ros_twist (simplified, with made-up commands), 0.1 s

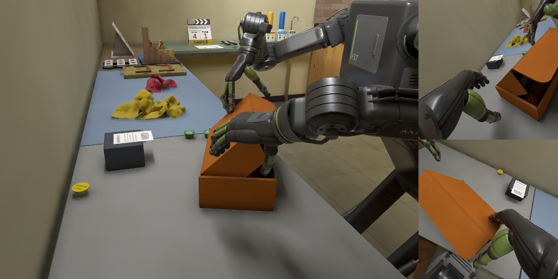R 426 19 184, -37 24 -90, 92 25 -31, 96, tips 15 -12 123, 21 107 124, 4 109 125, -12 107 122, -28 105 102. L 489 355 176, 9 -37 -93, -77 56 -30, 77, tips 15 -1 125, 21 -93 125, 4 -93 125, -13 -94 122, -27 -95 107. Base. Camera 583 891 454, -4 -91 -41, -100 5 0

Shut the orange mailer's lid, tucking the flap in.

right_twist: {linear: {x: -0.001, y: 0.038, z: 0.006}, angular: {x: -0.10, y: 0.05, z: -0.76}}
right_gripper: {position: 0.096}
right_thumb: {thumb_x: 0.000, thumb_y: 0.000, thumb_z: 0.000}
right_index: {index_x: 0.000, index_y: 0.000, index_z: 0.000}
right_middle: {middle_x: 0.002, middle_y: -0.010, middle_z: 0.005}
right_ring: {ring_x: 0.000, ring_y: 0.000, ring_z: 0.000}
right_little: {little_x: 0.000, little_y: 0.000, little_z: 0.000}
left_twist: {linear: {x: 0.002, y: 0.012, z: 0.000}, angular: {x: 0.00, y: 0.00, z: 0.00}}
left_gripper: {position: 0.078}
left_thumb: {thumb_x: 0.000, thumb_y: 0.000, thumb_z: 0.000}
left_index: {index_x: 0.000, index_y: 0.000, index_z: 0.000}
left_middle: {middle_x: 0.000, middle_y: 0.000, middle_z: 0.000}
left_ring: {ring_x: 0.000, ring_y: 0.000, ring_z: 0.000}
left_little: {little_x: 0.000, little_y: 0.000, little_z: 0.000}
cmd_vel: {linear: {x: 0.000, y: 0.000}, angular: {z: 0.00}}
